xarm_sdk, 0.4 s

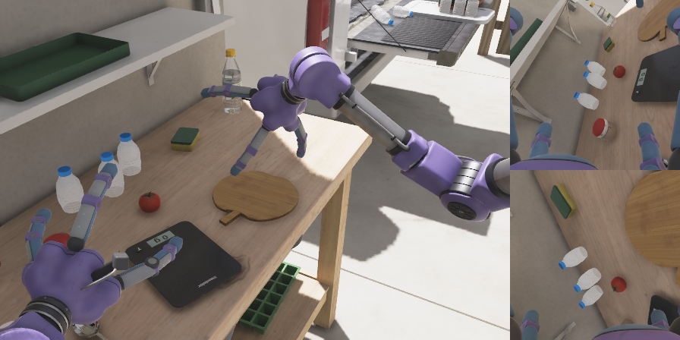R 705 -489 1065, 65 -28 -71, -6 91 -42, 195, tips 0 -137 159, 138 0 161, 0 138 161, -138 0 161. L 727 15 1109, 28 -96 -7, -95 -27 -15, 195, tips 0 110 179, 110 0 179, 0 -110 179, -110 0 179. Camera 255 466 1608, 36 -77 -54, -91 -42 -1
right.set_servo_cartesian([705.1, -488.6, 1065.0, -149.5, 35.1, -157.7])
right.set_gripper_position(850)
right.move_thumb(0.0, -137.0, 158.8)
right.move_index(138.3, 0.0, 161.5)
right.move_middle(0.0, 138.3, 161.5)
right.move_ring(-138.3, 0.0, 161.5)
left.set_servo_cartesian([727.3, 14.5, 1108.6, -114.6, -80.3, -139.4])
left.set_gripper_position(850)
left.move_thumb(0.0, 109.8, 178.8)
left.move_index(109.9, 0.0, 178.8)
left.move_middle(0.0, -109.9, 178.8)
left.move_ring(-109.9, 0.0, 178.8)

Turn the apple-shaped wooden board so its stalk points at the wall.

right.set_servo_cartesian([703.2, -479.0, 1045.7, -160.6, 26.0, -174.6])
right.move_index(138.1, 0.0, 161.9)
right.move_middle(0.0, 138.1, 161.9)
right.move_ring(-138.1, 0.0, 161.9)
left.set_servo_cartesian([727.3, 14.7, 1108.7, -114.5, -80.4, -139.5])
